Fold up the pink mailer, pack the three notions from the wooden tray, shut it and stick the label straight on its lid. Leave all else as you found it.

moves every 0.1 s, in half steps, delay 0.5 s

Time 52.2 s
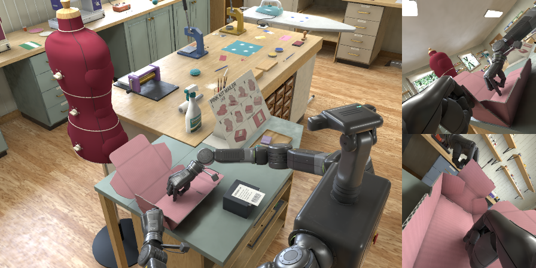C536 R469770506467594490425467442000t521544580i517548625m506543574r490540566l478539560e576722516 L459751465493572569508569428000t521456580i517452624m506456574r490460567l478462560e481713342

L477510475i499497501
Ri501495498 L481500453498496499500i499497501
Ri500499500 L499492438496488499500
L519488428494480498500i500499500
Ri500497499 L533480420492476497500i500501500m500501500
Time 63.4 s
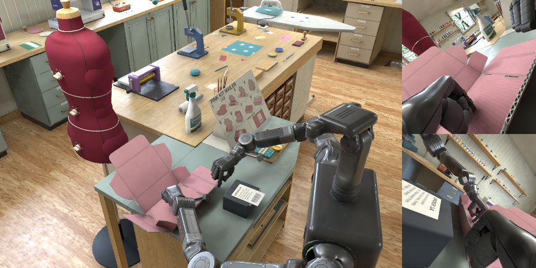C536 R514762521463587468431451447000t521544580i518547624m506543574r490540566l478539560e619709542 L469769502487593534535536414000t521456580i520462620m506457574r490460567l478462560e502724388

R458488457499508485500i500501500 Li499499500
R469496451502502488500 Li500501500
R476500453503500491500i500501500e468494501 Li499500500
R488504464i499502501e478494501
R496502477i499503502 Li499498501
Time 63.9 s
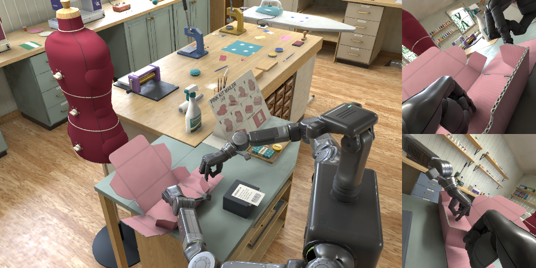C536 R499757520465588469415456471000t521544580i517547624m506543574r490540566l478539560e611710543 L470769502487593534535536414000t521456580i519463620m506457574r490460567l478462560e502724388

R511496506501500504500 Li499499501
R524488539505500510500
R545492557507494515500 Li498496501
R563498561506490519500 Li497495501
R574488565487510508500i500501500 Li497496501
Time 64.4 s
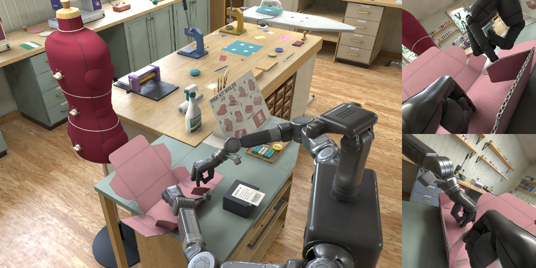C536 R494757510471591471412463471000t521544580i517548625m506543574r490540566l478539560e604709543 L470769502487593534535536414000t521456580i519463620m506457574r490460567l478462560e502724388

R574470567462536493500i500501500 Li497495501
R534458576452546485500i500501500 Li496495501
R488452587449550482500 Li496494501
R452452587449550482500i500502501 Li496495501
R434456583449550482500i500502501 Li496494501
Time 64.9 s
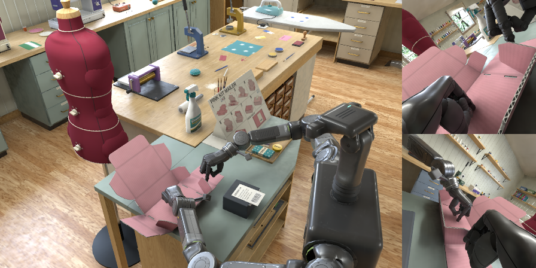C536 R507755525461587471416454472000t521544580i517547624m506543574r490540566l478539560e619705543 L469770501487593534535536414000t521457581i518457623m506457574r490460567l478462560e502724388

R429458579449550482500
R432458576452548480500 Li497496501
R447464559463540485500e447496504
R462474540476528491500e461494503 Li496496501
R481486517489514496500e480496501 Li496495501
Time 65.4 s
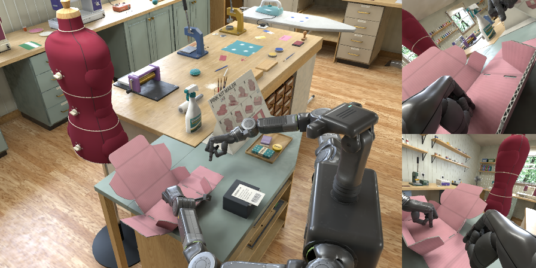C536 R504743547456575451411468532000t521544580i518547624m506543574r490540566l478539560e619701543 L470770501487593534535536414000t521457580i518455623m506457574r490460567l478462560e502724388

R495496502
R500496500500502500500 Li496495501
R501498498 Li496494501
hold
hold
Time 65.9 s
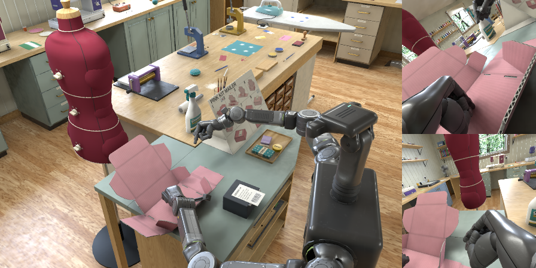C536 R491736561448564444423493564000t521544580i518548625m506543574r490540566l478539560e608702544 L470770501487593534535536414000t521456580i517454624m506457574r490460567l478462560e502724388

Li496493501
R502496494
hold
Li495493502
R501496496 Li495492502
hold
Li496496501
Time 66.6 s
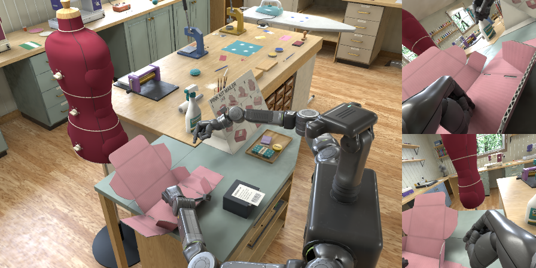C536 R491736561447564444424493564000t521544580i518548625m506543574r490540566l478539560e608702544 L470770501487593534535536414000t521456580i517453624m506457574r490460567l478462560e502724388

Rt500500502i499502501m500500501 Li496498500
Rt499499516i498515504m500501510r500499504 Li496497500
Rt497483536i500532504m499509529r500499521l501498512 Li496498500
Rt495455540i503549500m498536545r498523548l499508536 Li497500500
Rt496450526i504544496m498558538r498558550l495539547 Li497501499
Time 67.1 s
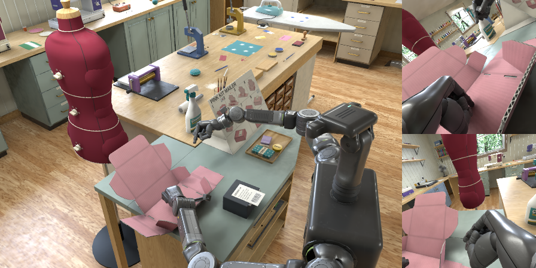C536 R491735561447564444424493564000t521544580i518548625m506543574r490540566l478539560e608701544 L469770501487593534535536414000t521456580i516447626m506457574r490460567l478462560e502724388

Rt497461507i502528496m499551520r498560531l493561530
Rt499482498i502515496l496551507 Li498503499
Rt500493498m500510500r500518498l500526495 Li498504499
Rt500497499r500509498l501510496
Rl500507496 Li499505498
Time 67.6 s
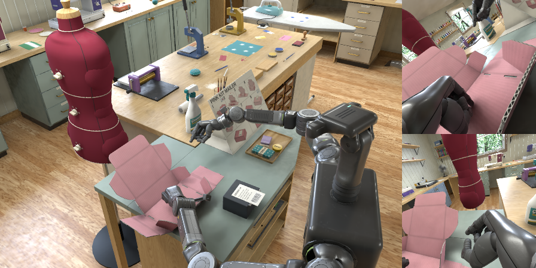C536 R491735561447564444424493564043t517517623i518585629m504564615r489549605l477539587e608701544 L469770501487593534535536414000t521456580i516446626m506457574r490460567l478462560e502724388

Li499504498
hold
Li499505498
Li499506498
Li500507498
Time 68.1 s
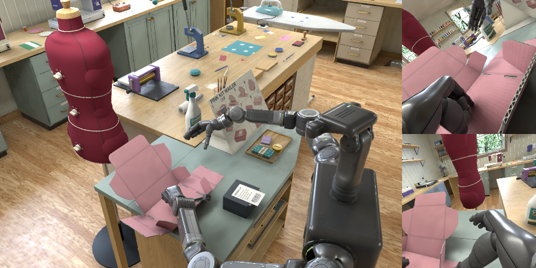C536 R491735561447564444424493564096t515488623i521606624m504606626r487606622l473601604e608701544 L469770502487593534535536414000t521456580i516448626m506457574r490460567l478462560e502724388

hold
Li500507498
Li500507497
Li500507497
hold
Li500505498
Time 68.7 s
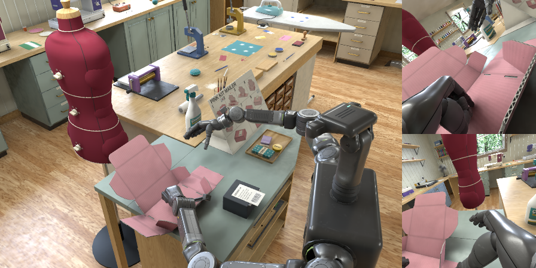C536 R491735561447564444424493564096t515488623i521606624m504606626r487607621l473601604e608701544 L469770502486593534535536414000t521456580i517449625m506457574r490460567l478462560e502724388

hold
Li500504498
Li499502499
hold
Li499501499
Li499501499
Li499500500
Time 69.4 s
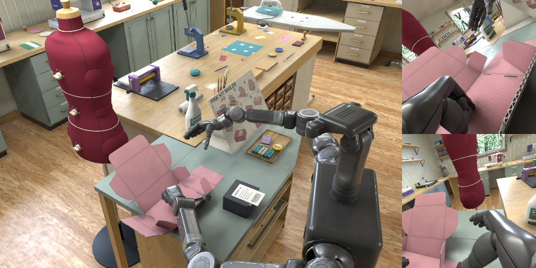C536 R491735561447564444424493564096t515488623i521606624m504606626r487607621l473601604e608701544 L469770501487593534535536414000t521457580i518455623m506457574r490460567l478462560e502724388

hold
Li498499500
Li498498500
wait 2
Li498497501
hold
Li497496501
Li497495501
hold
R487500502494504500500t500510502i500491502m500496500r500494500l500495503 L501504498
R455508512484516498500t500516502i500485502m500490500r500489500l500490505 L501512498e501498504
R432516518473524499500t500515501i500485501m500489500r500488500l500489505 L501514498i497495501e500496506
R423518519470528500500t500511500i500490500m500489500r500488500l500495502 Li497494502
R422518521471528498500t500503500i500498500m500489500r500495500l500496501 L499516497
R424518523471528498500t500503500i500497500m500496500r500495500
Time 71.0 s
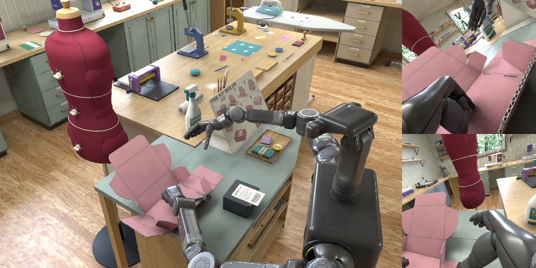C536 R491735561447563444424494565096t515488623i521606624m504606626r487607621l473602604e607702544 L469770501487593534535536414000t521456580i518454624m506457574r490460567l478462560e502724388

R433516520475528499500m500496500r500496500 Li496493502
R450512514483522500500t500509500m500500499 L501516498
R462506495489514500500t500499500i500501500m500499500l499504499
R459502466494506500500t500506500i500497500m500497500l499504499 Li496492502
R455498443498498499500t501514498i500491499m500494499r500498500l499501499
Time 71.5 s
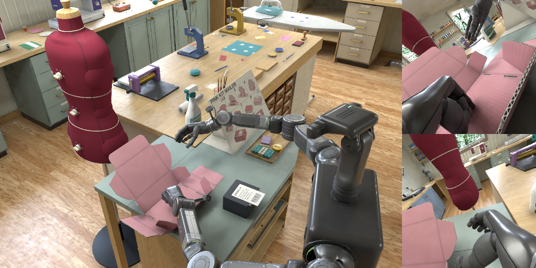C536 R472739566435549442440513579068t515506625i521589626m504589626r487591621l473587610e586707541 L469770501486593535535537414000t521456580i517454624m506457574r490460567l478462560e502723388

R456494439500494500500t500500499i500498500m500497500l500499499e469490491
R468482442499492502500t500499500i500499500m500498500r500495500l500497499e484486496 Li496492502
R489464441502492507500t499494500i501500500m500498500l499499499e516480510 Li496492502
R508452437503492510500t500501500i500495500m500495500r500496500l499502499
R518448438504490512500t500504500i500499500m500499500r500496500l499498499 Li496491502
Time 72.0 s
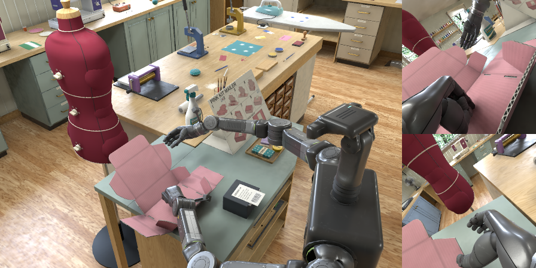C536 R458742564427542445451524584059t515511625i521585626m504586625r487587621l473588610e575708537 L470770501486593535535537414000t521456580i517454624m506457574r490460567l478462560e502723388

R521454442506490513500t501514499i500494500m500497500r500495500l500494500
R525460447505490515500t502527495i500487498m500494499r500496500
R530464453505490515500t502526494i500485498m500492499r500496500l500499500
R535470457506490513500t503530489i499482496m500488498r500496500l500499500
R535476462506492513500t501515495i499489498m500490499r500494500 Li496492502
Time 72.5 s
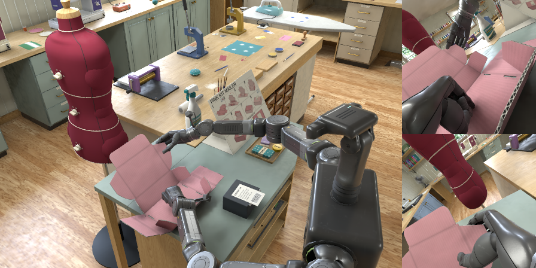C536 R454733547429539441444520580051t515514624i521580625m504580625r488581621l472585610e579702540 L470770501487593535535537414000t521456580i517452625m506457574r490460567l478462560e502723388

R536482466507494511500t497479506i500506502m500498501l500494500
R530486470505494510500t497477508m500501502l500501500e531492507 Li496493502
R524494475t499485505i501503501r500496500l501500500e524502504 Li497495501
R514498486501500504500t501512497i500493498m500497499r500494500l501500500e516508502 Li497495501
R501498496t503529490i500485496m500493498l500499500e502502501 Li496493501
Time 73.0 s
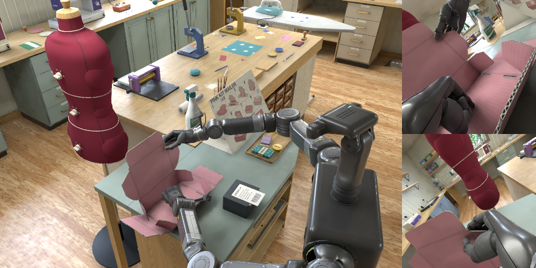C536 R462724535430534437435507576002t518548616i520562623m504569624r488574622l472579609e590698543 L470770501486593535535537414000t521456580i517452625m506457574r490460567l478462560e502723388

R494498500t503526489i499487496r500496500l500499500e494496500
R491500501t503520490i500488496m500494498l500499500e492494499
R492500504t502516491i499487495l500498500e494492500 Li498498501
R495500502t502517491i499485494m501494498r500498500e494494500
R496500501t502518491i499484494r500497500l500498500e496496501 Li498498501
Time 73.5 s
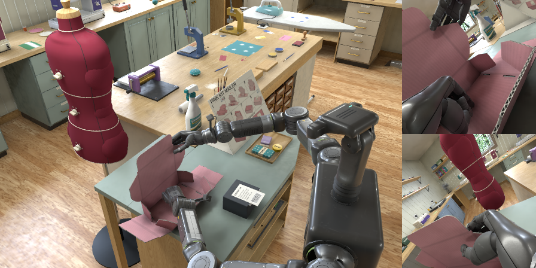C536 R468722529429531436433500574013t516537622i521563624m504567624r488566622l473577609e596698544 L470770501486593535535537414000t521456580i517450625m506457574r490460567l478462560e502723388

Ri500483494r500496500l501498500e498498499
R500504500503500499500t503519490m500494498r500495498 Li498498500
R503510497504500495500i500482493m500493498r501494498l500498500 Li498499500
R506518496505500493500t502520489
R508528495505500491500i499481493
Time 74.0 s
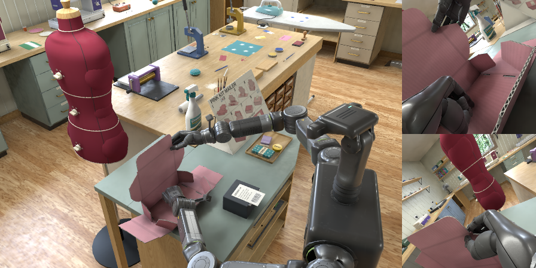C536 R467721530429530436433500574000t516548618i520560623m504561623r488563622l472575609e594697544 L470770501486593535535537414000t521456580i517450625m506457574r490460567l478462560e502723388

R506534494506500489500
Rm500492497l501499500
Rt501521488i499483493r500494498l500498500
hold
Li499501499
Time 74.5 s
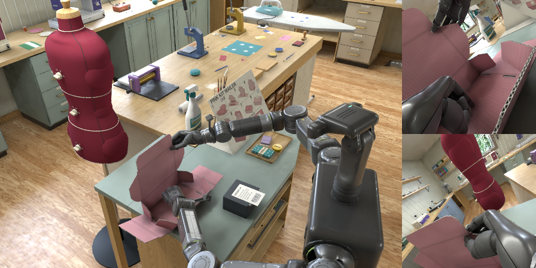C536 R468722530430533437433499574000t518548619i522559624m505561624r488562622l472573609e595697544 L470770501486593535535537414000t521456580i517450625m506457574r490460567l478462560e502723388

Rl500498500 L497516497
R496528494 L496516494i499502499 B500500499
R493528491 L493516491496498499500i500504499 B500500497
R488528485499498491500l500498500 L490516488i500506498 B500500494
R485528482499496491500 L487516483498496499500i500507498 B500500492
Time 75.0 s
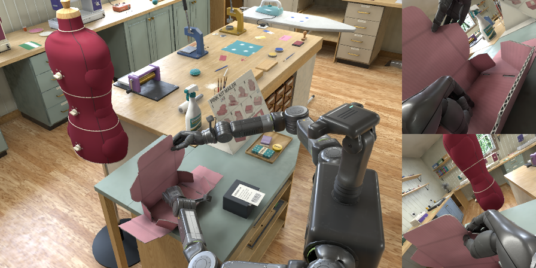C536 R468723530430535438433497574000t521549619i523560625m505561624r488563622l472571609e595697544 L470770501486593535535537414000t521456580i517449625m506457574r490460567l478462560e502723388

R482528481498496493500 L486516480498496499500i500507497 B500500491
R478528477498496493500l500497500 L485516476496494499500i501508497 B500500489
R476528472499496491500 L482516472496494499500 B500500487
R475528470499494491500 L479516469496494499500i500506497 B500500486
R472528466500494494500l501497499 L478516467496494499500i501508497 B500500485
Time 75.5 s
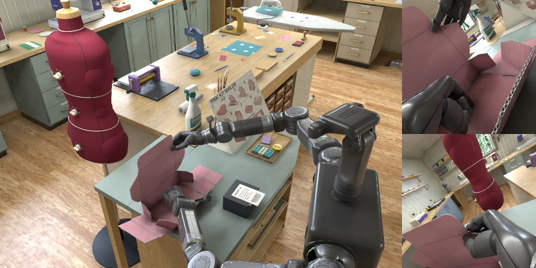C536 R468723530430536438433498574000t521549619i523560625m505561624r488563622l472569609e595697544 L470770501486593535535537414000t521456580i517450625m506457574r490460567l478462560e501724388

R469528463500494494500 L477516464498492499500 B500500483
R467528461499492491500 L474516461498492499500i502512495 B500500481
R464528459499492491500 L473516458497492497500i502513495 B500500480
R462528457499492491500 L471516458497490497500i502511495 B500500479
R462528457499492491500 L471516456496490499500i502512495 B500500479
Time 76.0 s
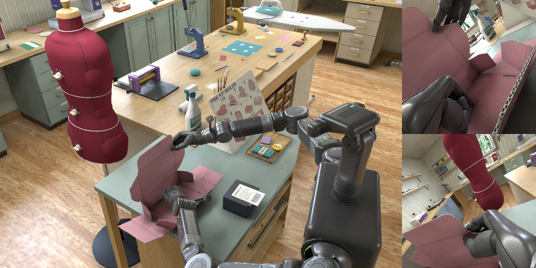C536 R468723530430535437432497574000t521549619i523560625m504561624r488563622l472566609e595697542 L470770501486593535535537414000t521456580i517450625m506457574r490460567l478462560e498725387

R461528454498490493500 L471516451496490499500i503513494 B500500478
R459528453498490493500 L471516451496490499500i502512495 B500500477
R458528451499490491500 L469516451496490499500e490504462 B500500477
R458528451499490491500 L469516451496490499500i502512494 B500500476
R459528449498490493500 L467516450496490499500i503513494 B500500476
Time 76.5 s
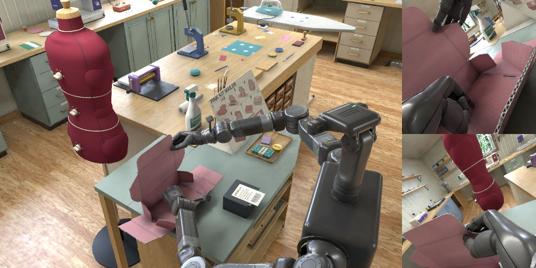C536 R468723530430536438433497574000t521549619i523560625m504561624r488562622l473565609e594695540 L469770502486593535535538414000t521456580i517452625m506457574r490460567l478462560e495727386

R459528449498490493500 L469516451496490499500 B500500476
R458528451498488493500 L470518449496490501500i502510495 B500500477
R460528452498490493500 L471518451496490501500i502510495 B500500477
R462528452498490493500e457508482 L471518451496490499500 B499500477
R462528452499490491500e457508482 L472518454496490499500i501510496 B499500478
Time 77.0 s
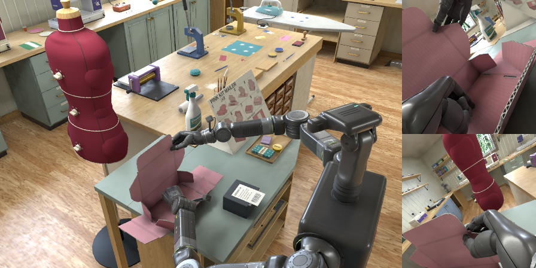C536 R468723530430536438433497574000t521549619i523560625m504561624r488562622l473565609e595701537 L469769502487593535535538414000t521456580i518453624m506457574r490460567l478462560e490729386

R463528455499490491500e461516479 L476518455496492499500 B500500479
R465528455498492493500e463514480 L475518457496492499500i502511495 B500500480
R466528458498492493500e464510483 L474516461496492499500 B500500481
R467528461498492493500 L476516461496492499500 B500500482
R471528464498492493500 L478518462496492499500i502511495 B500500484
